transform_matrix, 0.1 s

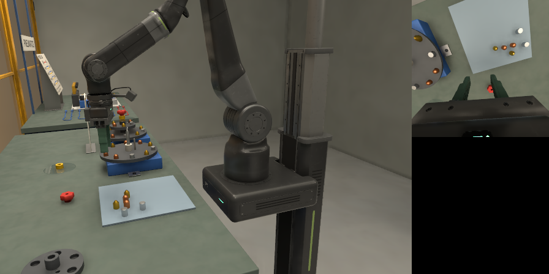R 479 -74 149, 0 0 -100, 21 98 -1, 44. Base. Camera 503 847 417, -33 -90 -27, -94 34 -2
matrix: -0.978 0.207 -0.003 0.479 0.207 0.978 -0.005 -0.074 0.002 -0.006 -1.000 0.149; gripper: 0.044
base: 0.000 0.000 0.000

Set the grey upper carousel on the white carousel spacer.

matrix: -0.961 0.275 -0.002 0.502 0.275 0.961 0.004 -0.020 0.003 0.003 -1.000 0.138
